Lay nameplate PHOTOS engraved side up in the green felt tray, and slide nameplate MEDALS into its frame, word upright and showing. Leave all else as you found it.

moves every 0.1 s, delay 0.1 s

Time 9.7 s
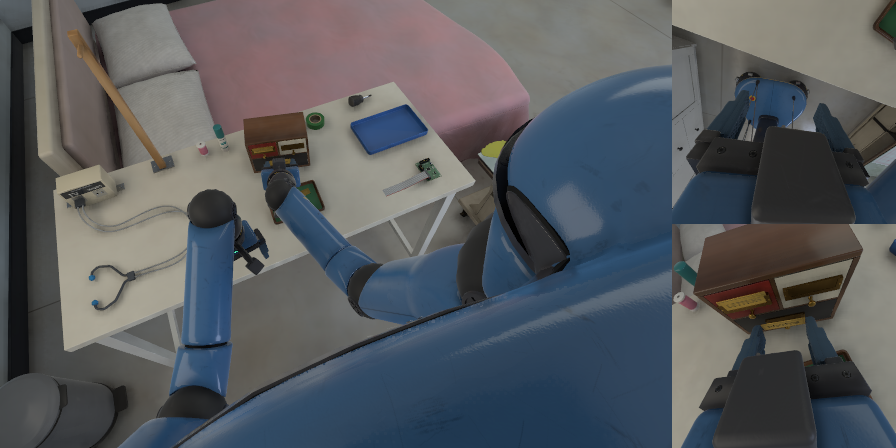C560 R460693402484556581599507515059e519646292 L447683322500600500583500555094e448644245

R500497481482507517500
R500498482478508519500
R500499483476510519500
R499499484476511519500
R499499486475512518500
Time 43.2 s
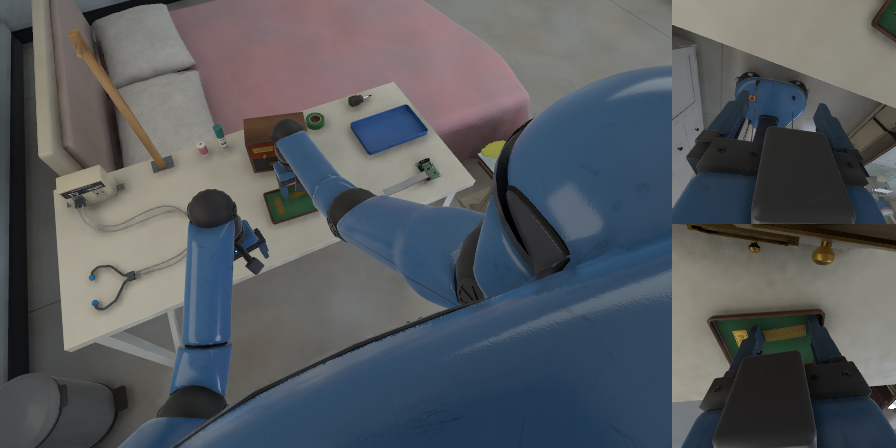C560 R471708391500600501589500546065e508628322 L447682322500600500583500555094e448644245

R500508499
R500509499500500500494
R500510499
hold
hold
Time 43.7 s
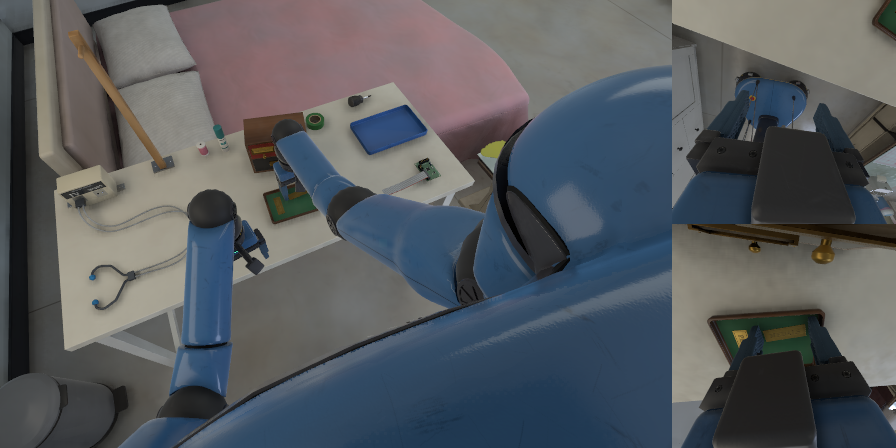C560 R471708391500600501589500546061e508627324 L447682322500600500583500555094e447644246

hold
hold
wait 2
R501510499502500501500
R501509499504500502500
R501509499505500503500
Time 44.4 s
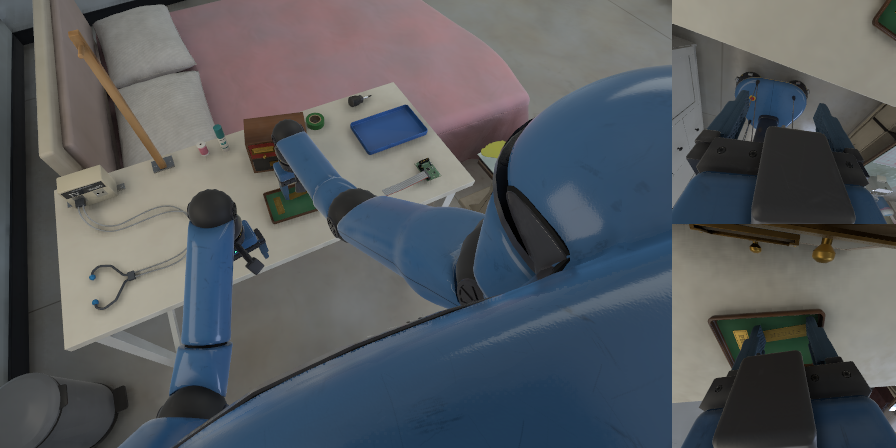C560 R471708391499600503589500546060e508628323 L447682322500600500583500555094e447644246

R501509499506500503500
R500509499506500504500
R500509499507500504500
R501509499507500504500
R501509499506500504500
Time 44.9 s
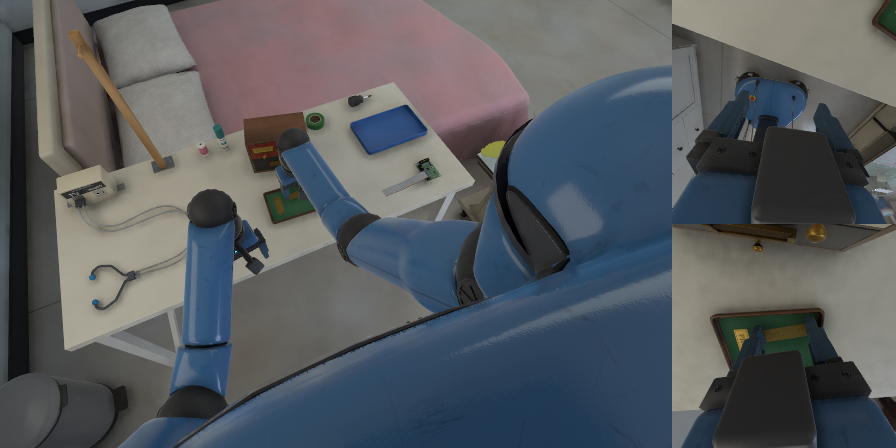C560 R471707391492598516589500546060e513637313 L447682322500600500583500555094e447644246

R501509499504500502500
hold
hold
R501507499
R500505499
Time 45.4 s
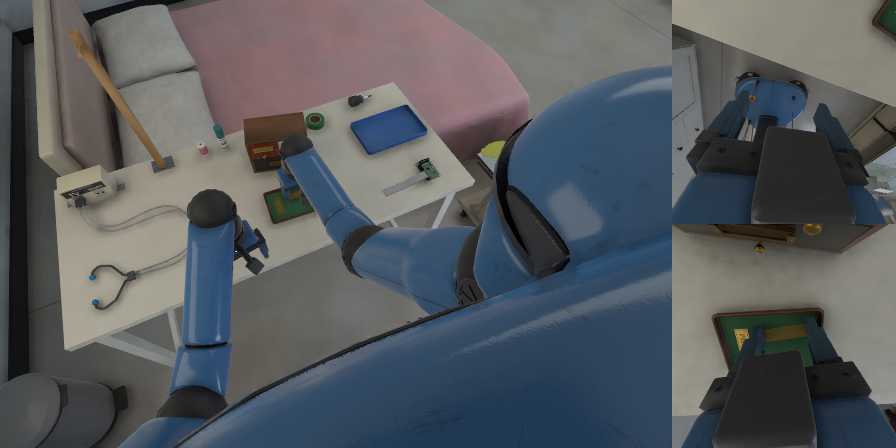C560 R471707391490597520589500546060e515639310 L447682322500600500583500555094e447644245

R500503500
R500501500
R501500499
R501499499
R500498499
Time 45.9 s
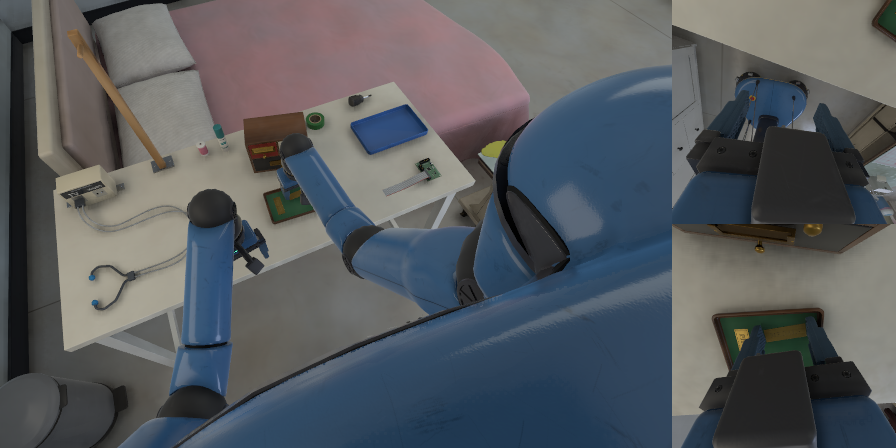C560 R471707390490598519589500546060e515639309 L447682322500600500583500555094e448644245

R500497500
hold
hold
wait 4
R501501499494500497506
R501502499489500494500
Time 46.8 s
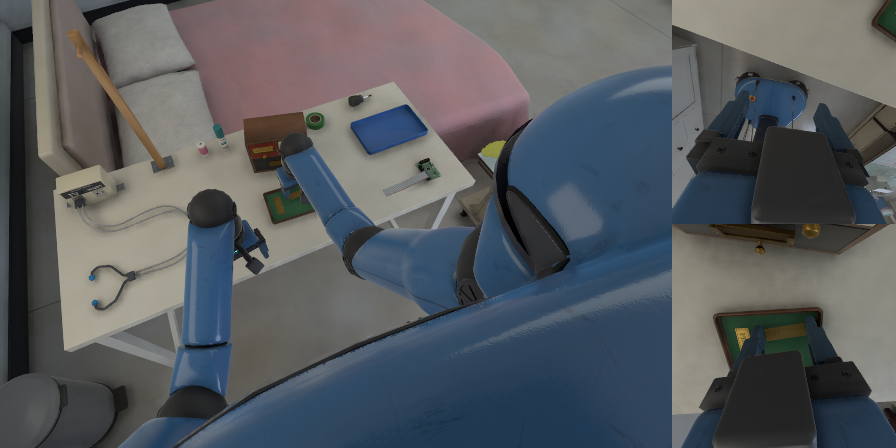C560 R471706390491598518589500546059e514637311 L447682322500600500583500555094e448644245

R500501501487500494500
R500501500488500494500
R500501500493500496500
R500502499
R500502498
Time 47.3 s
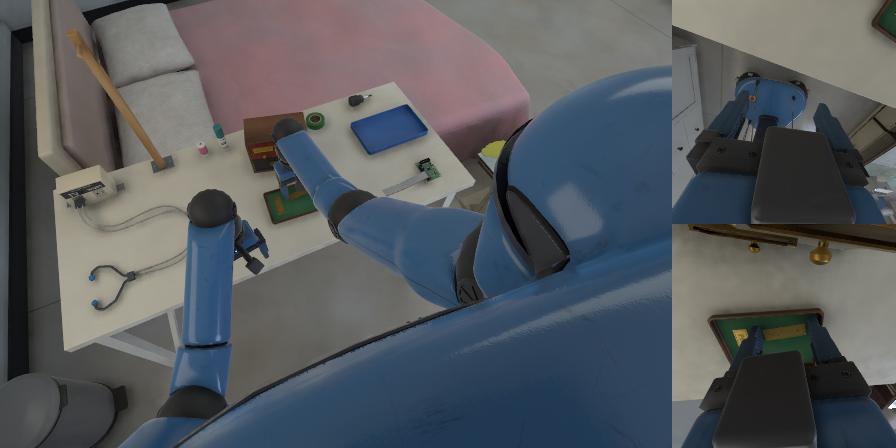C560 R472708390500600500589500546065e509628322 L447682322500600500583500555094e448644244

R500502499
R500504500
R500506500
R500507500
R500509500500500500494
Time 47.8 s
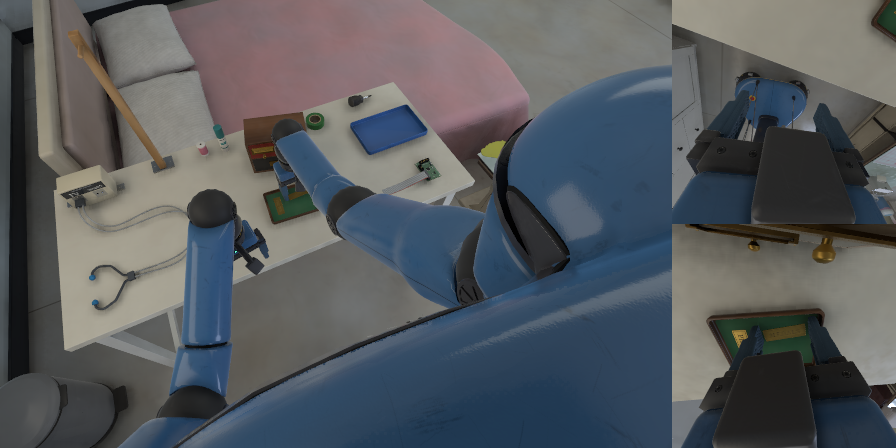C560 R471708391500600500589500546065e508627324 L447682322500600500583500555094e447644245

hold
hold
hold
hold
R501509499500500500497
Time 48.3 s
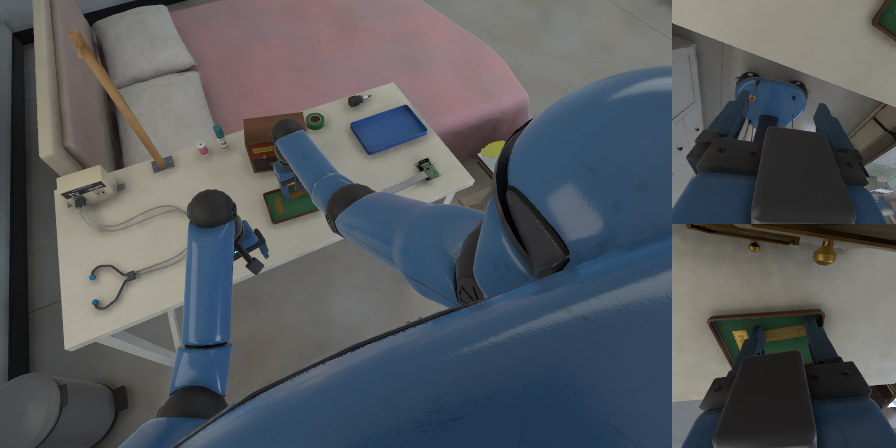C560 R471708391500600500589500546060e508627324 L447682322500600500583500555094e447644246

hold
R501509499500500500496
R501509499500500500509
hold
hold
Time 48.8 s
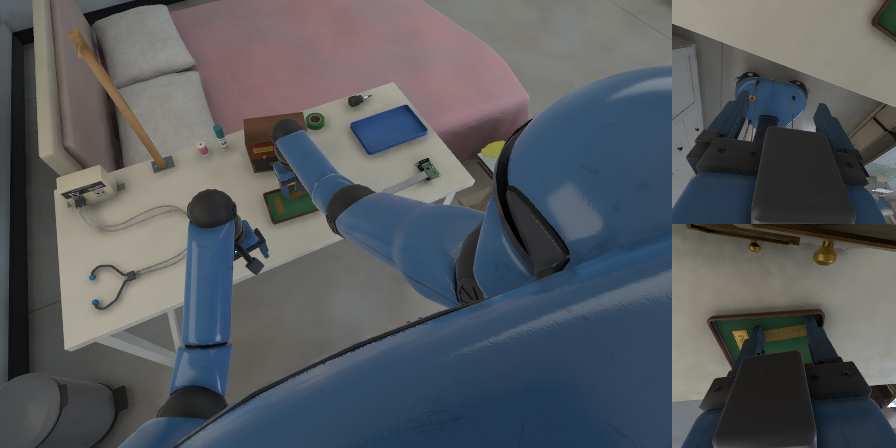C560 R471708391500600500589500546060e508627324 L447682322500600500583500555094e447644246

hold
hold
R501509499501500501500
R501509499502500502500
R501509499504500502500
R501509500505500503500
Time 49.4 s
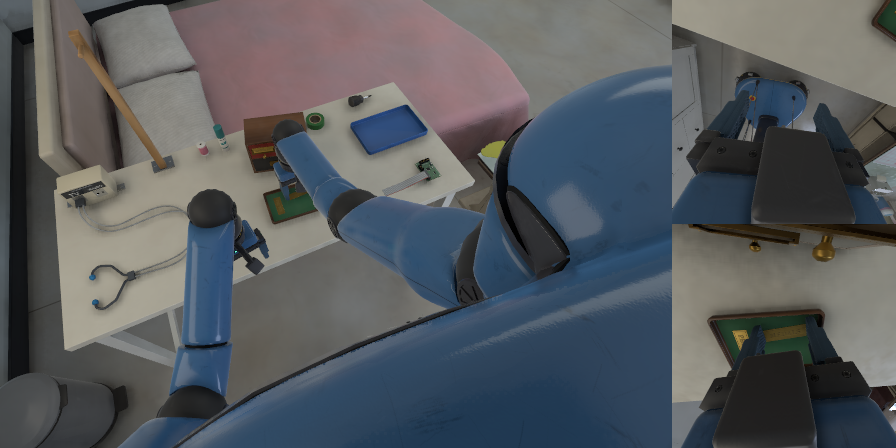C560 R471708391498600503589500546060e509630321 L447682322500600500583500555094e447644246

R501509500506500504500
R501508500508500504500
R501508499508500505500
R501508499508500504500
hold
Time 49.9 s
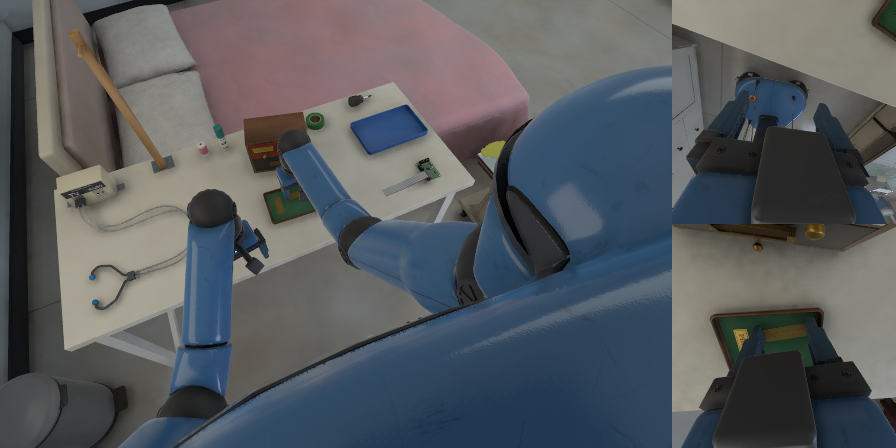C560 R471707391491598517589500546060e514638312 L447682322500600500583500555094e447644245

R501509499501500501500
hold
hold
R501504499499500500510
R501500500500500500504
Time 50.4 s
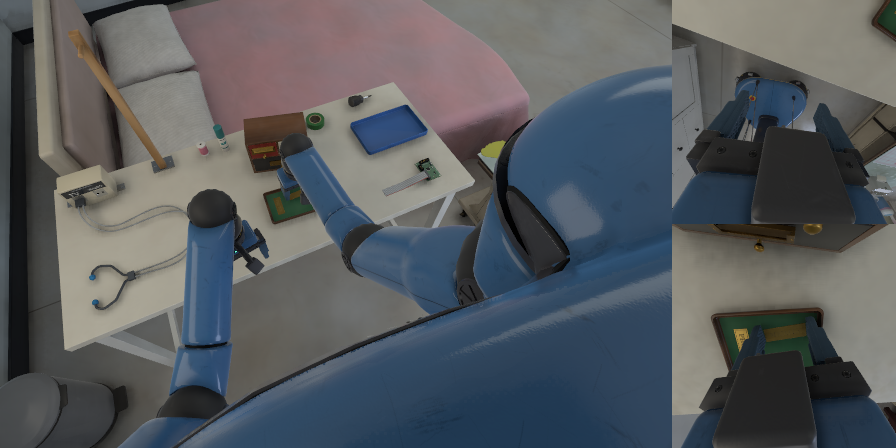C560 R471707391491598518589500546060e515638311 L447682322500600500583500555094e448644245

R499498502500500500500
R497499505
hold
R500500501
R500502500
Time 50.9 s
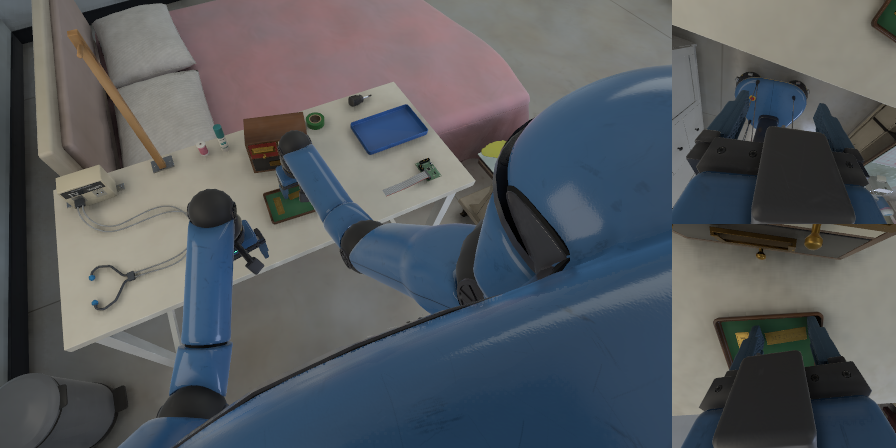C560 R471707392491598518589500546064e514637311 L447682322500600500583500555094e448644245

R500504500
R500505500
R500507500
R500508500
R500510500
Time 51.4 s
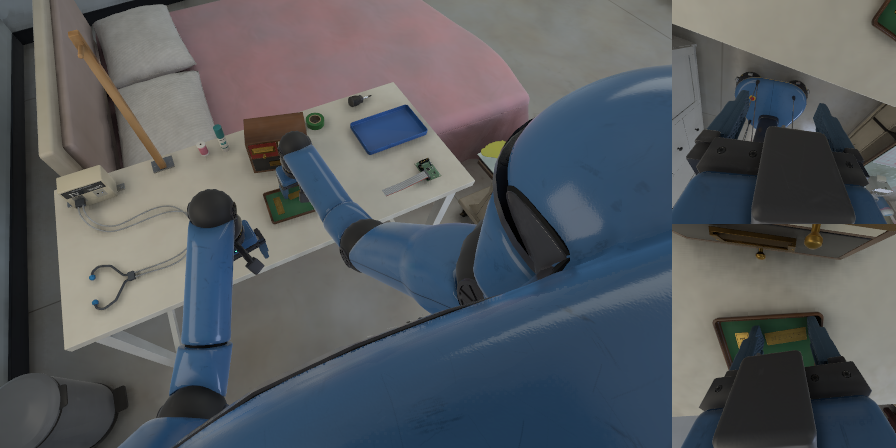C560 R470707393490598519589500546064e514637313 L447682322500600500583500555094e447644246

R500511500
R500512500
hold
hold
R500513500500500500495
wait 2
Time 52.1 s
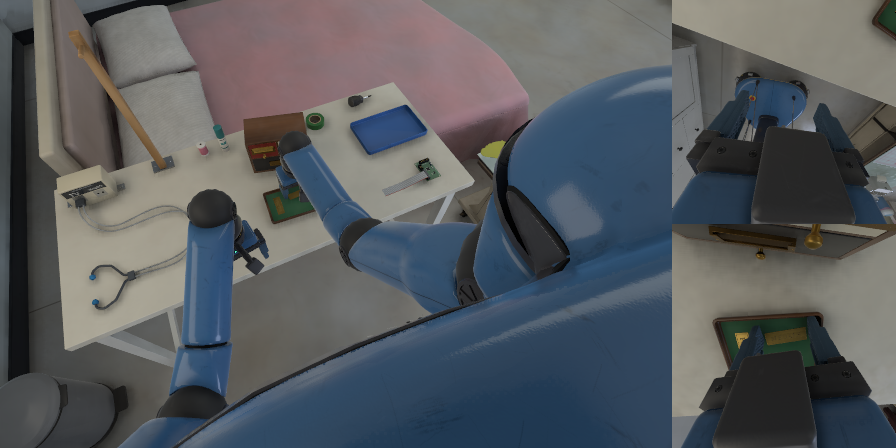C560 R470707393490598519589500546064e513637313 L447682323500600500583500555094e447644246

hold
R501513499
hold
hold
hold
hold
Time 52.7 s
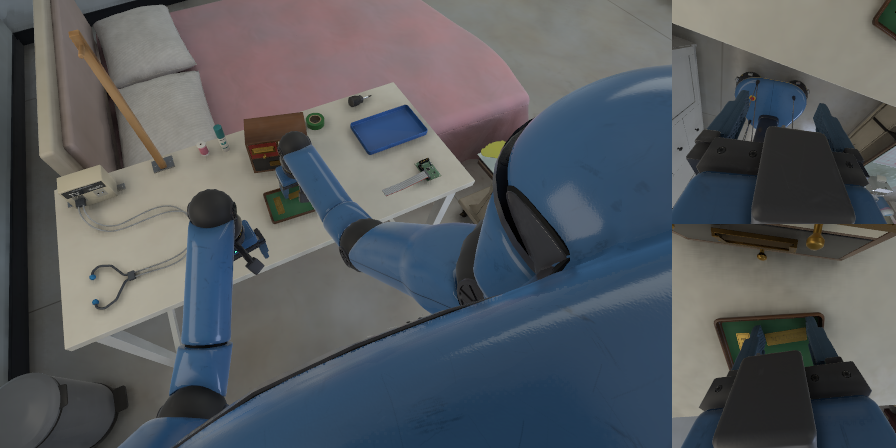C560 R470707393490598519589500546060e513637313 L447682322500600500583500555094e447644246

hold
R501510499
R501507499
R501504499
R501502499
R501500499
R501499499
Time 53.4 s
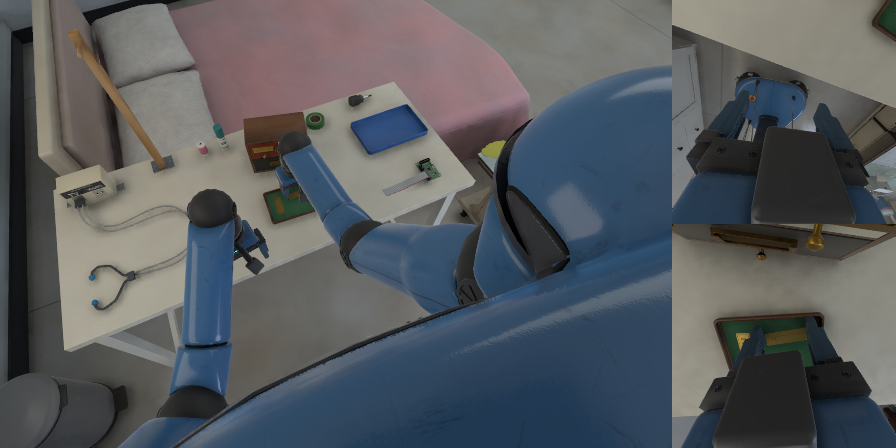C560 R471707392491598519589500546060e514637311 L447682322500600500583500555094e448644245

R501497500
R500496500
hold
hold
hold
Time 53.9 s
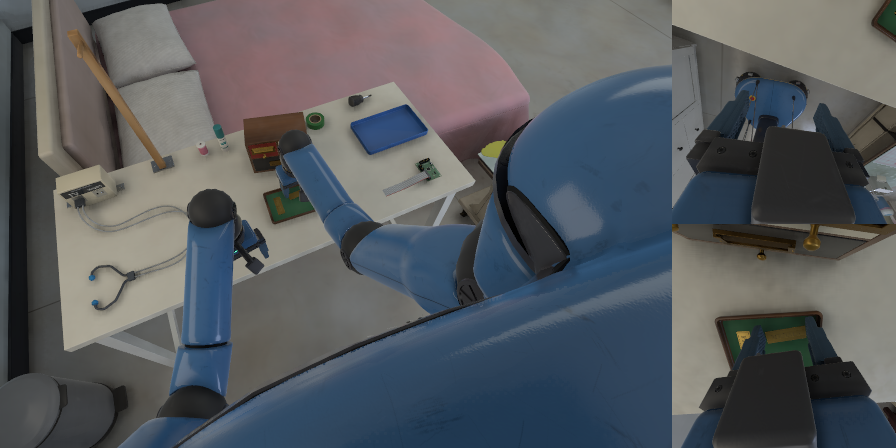C560 R471706392490598519589500546059e514637311 L447682322500600500583500555094e448644245

hold
R502500496495500498507
R503501494490500495500
R502502496488500494500
R501503499489500494500
R500502500493500496500
